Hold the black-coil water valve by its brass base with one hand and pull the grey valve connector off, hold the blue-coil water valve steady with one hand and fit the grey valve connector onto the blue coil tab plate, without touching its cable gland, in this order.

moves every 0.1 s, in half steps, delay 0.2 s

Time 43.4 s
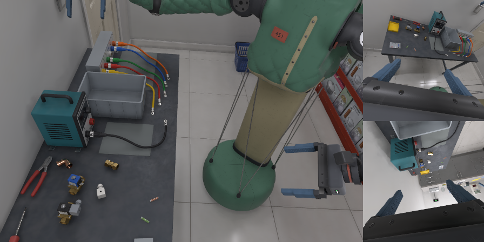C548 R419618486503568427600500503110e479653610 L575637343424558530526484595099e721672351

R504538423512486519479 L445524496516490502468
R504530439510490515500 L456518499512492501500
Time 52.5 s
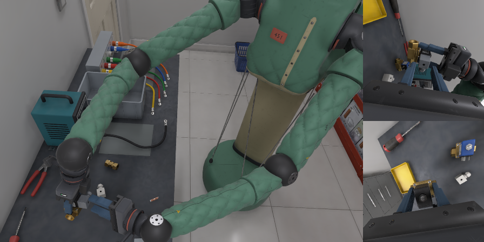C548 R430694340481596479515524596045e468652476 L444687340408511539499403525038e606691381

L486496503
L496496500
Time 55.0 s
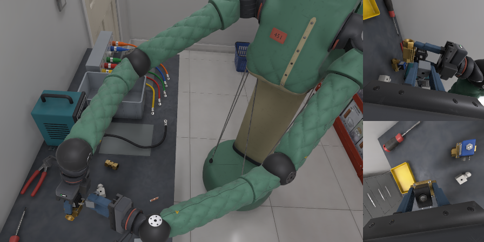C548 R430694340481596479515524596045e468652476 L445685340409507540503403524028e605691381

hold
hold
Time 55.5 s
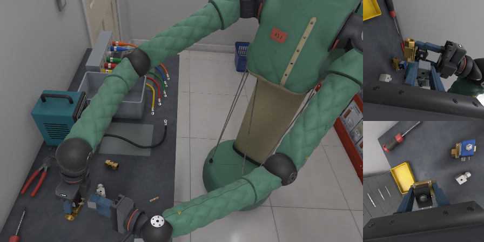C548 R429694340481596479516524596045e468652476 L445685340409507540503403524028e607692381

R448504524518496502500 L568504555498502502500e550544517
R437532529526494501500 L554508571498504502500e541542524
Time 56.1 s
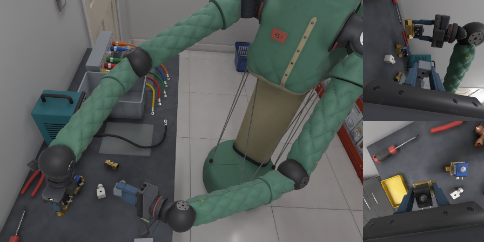C548 R417702346481598495511507599045e470648469 L463687353409508541504404526028e626707385

R506552501
R504536504500500500500
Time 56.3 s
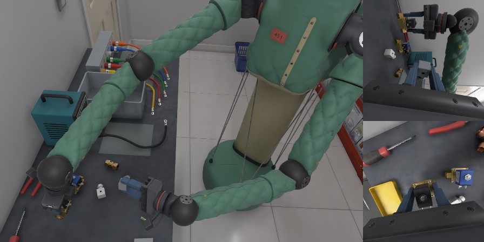C548 R414712347481598500510502599045e473649465 L466689358410508542504404527028e629710387

R506524503
R506510501
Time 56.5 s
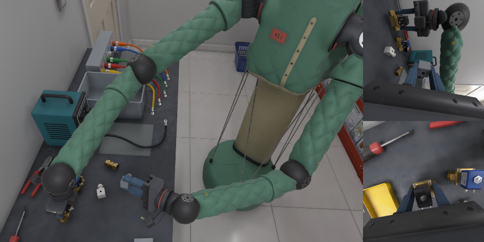C548 R414719346480598501510501600045e475651464 L467689359410508542504404527028e630711387

hold
hold
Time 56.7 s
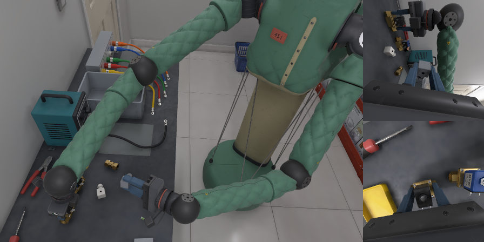C548 R415722347481598501510501600045e476652463 L467688359410508542504404527028e630711387

hold
hold
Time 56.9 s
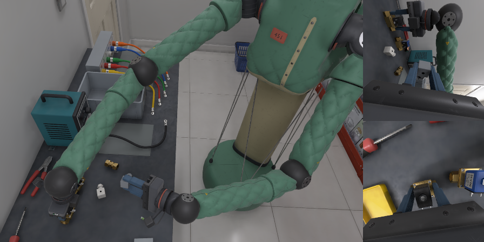C548 R415722347480598502510500600045e476653463 L466688359410508542504404527028e629710387

L502498502
hold
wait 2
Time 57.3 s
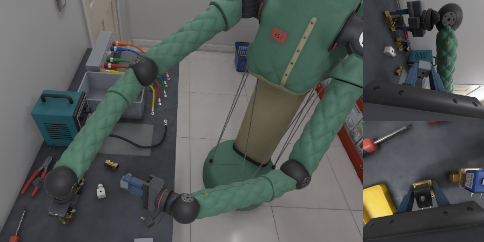C548 R415723347480598502510500600045e476652463 L466689359410508542504404527028e629710388

R504498502500500500519
hold
L502496500
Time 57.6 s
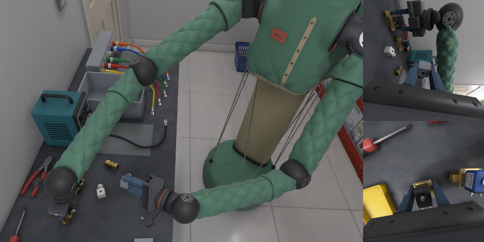C548 R415723347480598502510500600045e476652463 L466689359410508542504404527028e629711388

hold
R506488501
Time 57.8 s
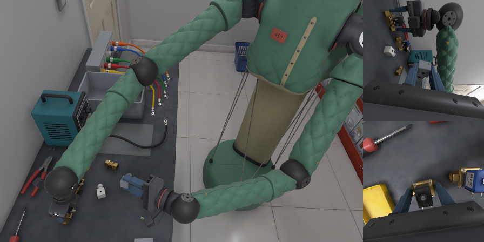C548 R415723346480598502509500600063e476652463 L466689359410508542504404527028e629711388

R510468501
R514440501
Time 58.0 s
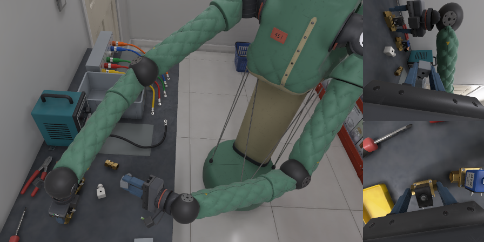C548 R415723346480598502510500600064e476652463 L466689359410508542504404527028e629710388

R518418500e502480484
R517414512500504500500
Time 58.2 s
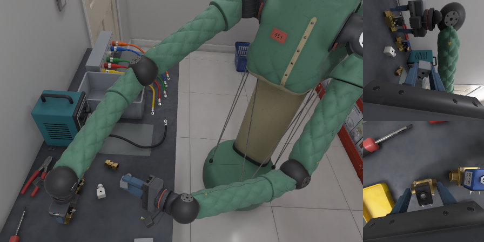C548 R415720346480598502509500600064e475652464 L466689359410508542504404527028e629710388

R518420532500510500500
R510444557500512502500
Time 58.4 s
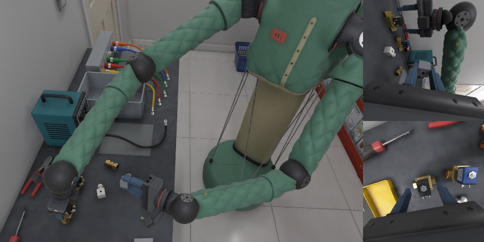C548 R417712346480598502509500600064e473650466 L466689359410508542504404527028e629710388

R502476580500514502500
R497498589500514502500
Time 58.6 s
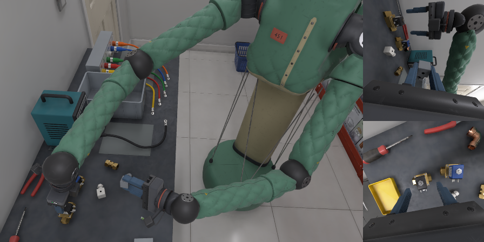C548 R419703350480598502513500599064e470649470 L466689359410508542504404527028e629711388

R497506583502514502500
R497512565502514502500e496522535
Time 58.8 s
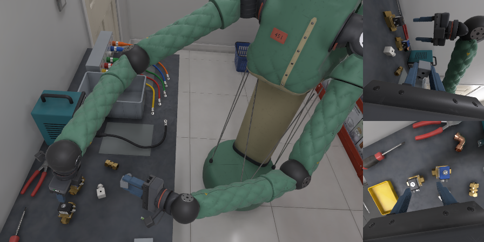C548 R419700358479598503518501598064e465650480 L466689359410508542504404527028e629711387

R497524547502512502500
R499522528
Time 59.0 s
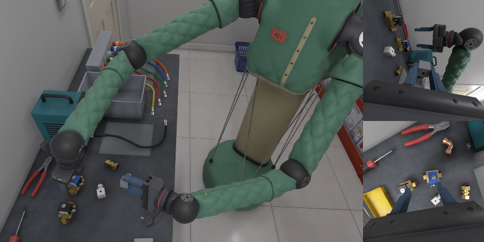C548 R418701367478597504523501597064e462652488 L466689359410508542504404527028e629711387

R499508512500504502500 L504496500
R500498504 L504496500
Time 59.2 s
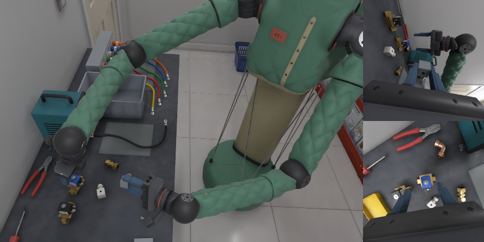C548 R418704372478597506527500596064e462654493 L466689359410508542504404527028e629711387

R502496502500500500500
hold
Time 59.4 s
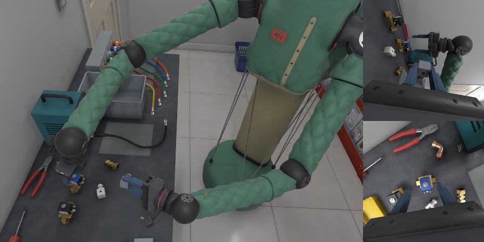C548 R417706374477597506528501596064e461655494 L466689359410508542504404527028e629711387

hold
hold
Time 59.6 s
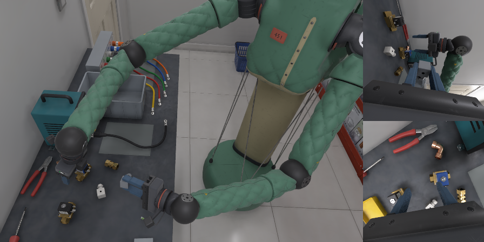C548 R417706374477597506529501596064e461655494 L466689359410508542504404527028e629711387

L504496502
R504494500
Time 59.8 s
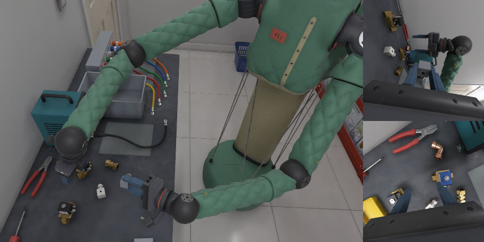C548 R417706374477597506529500596064e461655494 L466689359410508542504404527028e629711387

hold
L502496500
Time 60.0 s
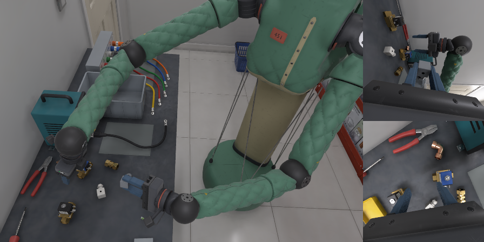C548 R417706374477597506529500596064e461655494 L466689359410508542504404527028e629711387

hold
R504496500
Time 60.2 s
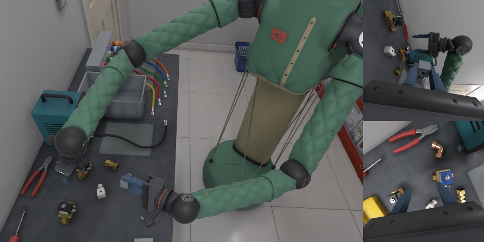C548 R417705374477597506528500596064e461655494 L466689359410508542504404527028e629711387

R505496506
R509496531500502500500
R515500561500506500500
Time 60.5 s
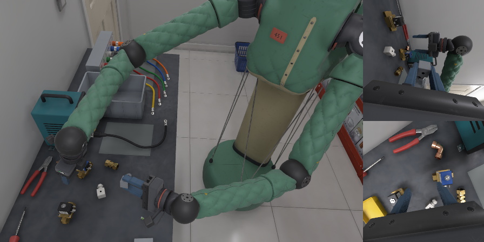C548 R417705374477597506528500596064e461655494 L466689359410508542504404527028e629711387

R514512579500508500500
R510526575500506500500
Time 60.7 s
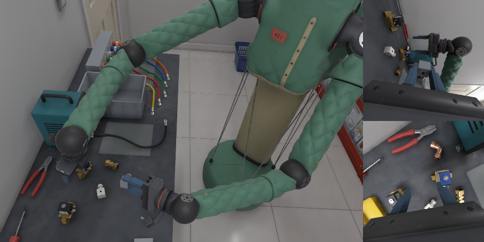C548 R418705376477597507529500596064e461655497 L466689359410508542504404527028e629711387

R501542550502504500500
R496550519502504500500e515528490
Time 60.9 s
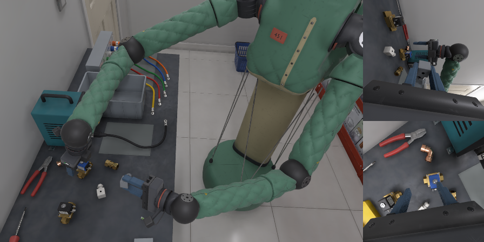C548 R419707385477597507532501595064e459657505 L466689359410508542504404527028e629711387

R494548505
R496534502 L504498498
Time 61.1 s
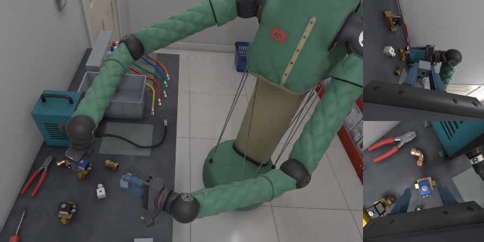C548 R419711391477597508533500594064e458658511 L466688359410508542504404527028e629711387

R496514502
hold
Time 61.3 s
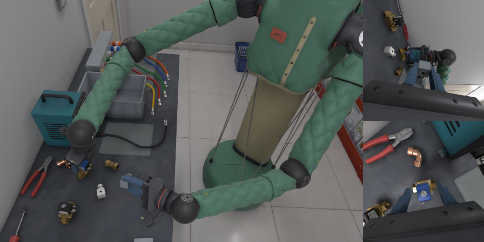C548 R418717391478597509534500594064e460661511 L466689359410508542504404527028e629710387

L504494504
hold
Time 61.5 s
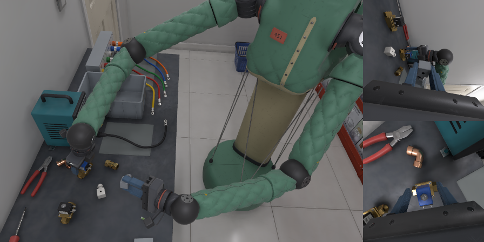C548 R417720391478597509534500594064e460662511 L466689359410508542504404527028e629710387

R504496500500500500460
R504496500500500500460
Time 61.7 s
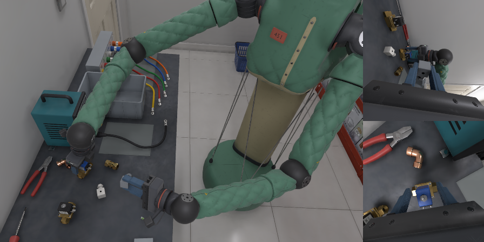C548 R417719392477597509534500594064e460662511 L466689359410508542504404527028e629710387

R502496500500500500460 L502496500
R502496502500500500460
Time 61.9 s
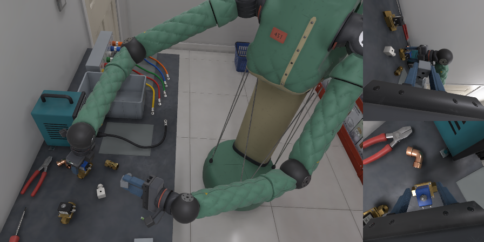C548 R417719392478597509534500594064e460662511 L466689359410508542504404527028e629710387

R502496502500500502490 L502496502
R502496502500500502490
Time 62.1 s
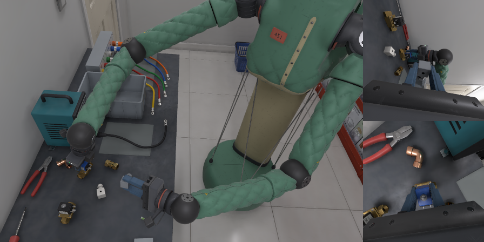C548 R417720392478597509534500594032e460662511 L466689359410508542504404527028e629710387

R502492502500500500490
R502476502
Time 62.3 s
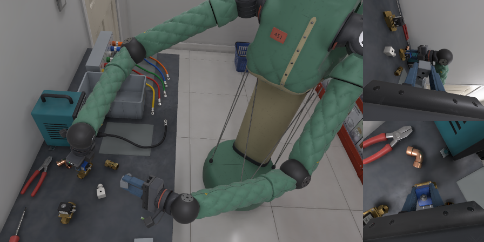C548 R417720392478597509534500594030e460662511 L466689359410508542504404527028e629710387

R504452500
R504424500
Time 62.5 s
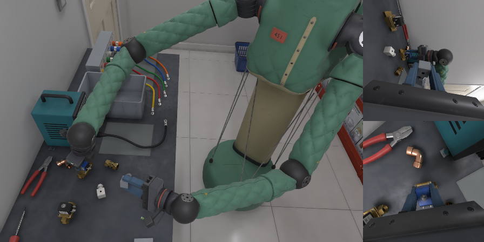C548 R417719392477597509534500594030e460662511 L466689359410508542504404527028e629710387

R506406497498500500500 L502496502
R509402487490496501500 L488496503
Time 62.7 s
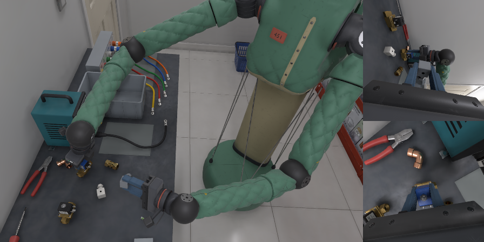C548 R417716392477597509534500594030e459660511 L466689359410508542504404527028e629710387

R513408470484490504500e496484484 L471496507
R525432449483488506500 L449494511
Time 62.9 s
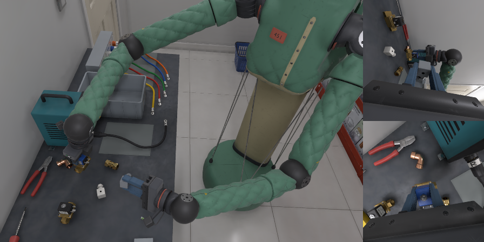C548 R418707392477597508534500594030e458657512 L466689359410508542504404527028e629710387

R537458428483490506500 L437496511
R542476419481490506500 L437496513
